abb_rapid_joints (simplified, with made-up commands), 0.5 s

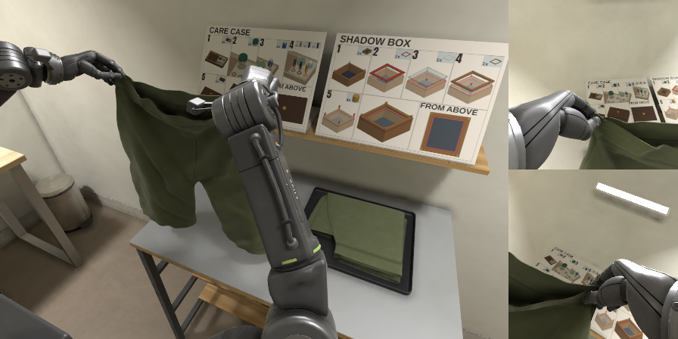R joints 125 55 -72 89 81 -62 40, 558 -235 552, 60 36 -72, 76 2 65, 0, tips 14 35 106, 19 45 106, 3 40 107, -10 38 102, -24 40 92. L joints 135 42 -87 88 85 -61 79, 556 110 552, 45 -60 -66, -89 -25 -38, 0, tips 18 -46 99, 18 -54 106, 4 -46 104, -11 -44 102, -23 -46 92. Torso joints 617. Base. Camera 71 -469 782, 72 34 -60, 40 -91 -3
T_ROB_R: MoveAbsJ [125.2,54.6,-72.4,89.0,81.5,-61.8,40.0], v10, fine, tool0;
T_ROB_R: g_MoveTo 0.0;
T_ROB_R: Set_thumb [14.3,34.9,105.6];
T_ROB_R: Set_index [18.9,44.9,106.4];
T_ROB_R: Set_middle [3.0,40.0,106.6];
T_ROB_R: Set_ring [-10.3,38.0,101.7];
T_ROB_R: Set_little [-23.5,40.2,92.1];
T_ROB_L: MoveAbsJ [135.4,41.5,-86.8,88.0,84.9,-61.4,79.3], v10, fine, tool0;
T_ROB_L: g_MoveTo 0.0;
T_ROB_L: Set_thumb [18.2,-46.4,98.9];
T_ROB_L: Set_index [18.1,-54.4,106.3];
T_ROB_L: Set_middle [4.3,-46.3,103.8];
T_ROB_L: Set_ring [-10.8,-44.0,102.2];
T_ROB_L: Set_little [-23.4,-46.0,91.9];
Set_torso [617.4];
Set_base [0.0,0.0,0.0];

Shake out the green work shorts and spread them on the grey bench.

T_ROB_R: MoveAbsJ [126.2,56.1,-71.0,90.0,85.3,-65.3,41.0], v20, fine, tool0;
T_ROB_R: Set_thumb [20.8,82.8,70.9];
T_ROB_R: Set_index [13.9,15.0,89.1];
T_ROB_R: Set_middle [4.9,24.3,95.8];
T_ROB_R: Set_ring [-10.2,38.8,102.6];
T_ROB_R: Set_little [-23.3,41.0,92.0];
T_ROB_L: MoveAbsJ [135.7,43.2,-85.0,90.0,88.6,-62.8,78.7], v20, fine, tool0;
T_ROB_L: Set_thumb [19.2,-72.0,78.3];
T_ROB_L: Set_index [16.1,-25.1,92.4];
T_ROB_L: Set_middle [4.0,-38.2,99.4];
Set_base [0.2,0.0,0.0];
